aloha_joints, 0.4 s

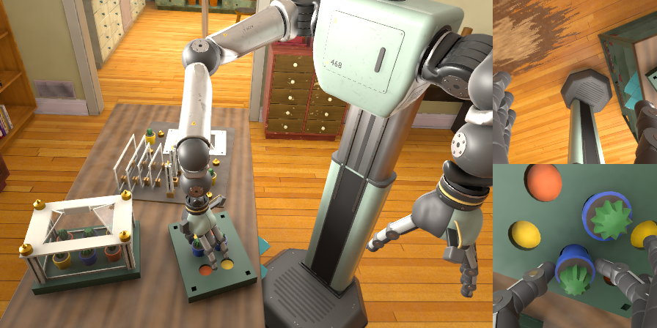R joints 78 13 -111 67 -64 -2 46, 570 -85 60, -1 1 -100, -17 99 2, 40, tips 0 -29 145, 23 78 145, 0 28 147, -23 78 145. L joints 144 61 -139 116 -81 21 -110, 448 383 377, -1 0 -100, 40 -92 0, 126, tips 0 76 145, 23 -74 147, 0 -74 147, -23 -74 147. Torso joints 923. Base. Camera 931 440 847, -56 -56 -61, -74 67 6
[2.511, 1.062, -2.421, 2.021, -1.411, 0.373, -1.924, 1.00, 0.000, 0.076, 0.145, 0.023, -0.074, 0.147, 0.000, -0.074, 0.147, -0.023, -0.074, 0.147, 1.361, 0.230, -1.929, 1.176, -1.108, -0.027, 0.804, 0.31, 0.000, -0.029, 0.145, 0.023, 0.078, 0.145, 0.000, 0.028, 0.147, -0.023, 0.078, 0.145, 0.923, 0.000, 0.000, 0.000]

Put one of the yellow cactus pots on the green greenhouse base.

[2.511, 1.062, -2.421, 2.022, -1.412, 0.373, -1.924, 1.00, 0.000, 0.076, 0.145, 0.023, -0.074, 0.147, 0.000, -0.074, 0.147, -0.023, -0.074, 0.147, 1.361, 0.230, -1.929, 1.176, -1.108, -0.028, 0.804, 0.43, 0.000, -0.037, 0.145, 0.023, 0.099, 0.132, 0.000, 0.035, 0.147, -0.023, 0.096, 0.134, 0.923, 0.000, 0.000, 0.000]
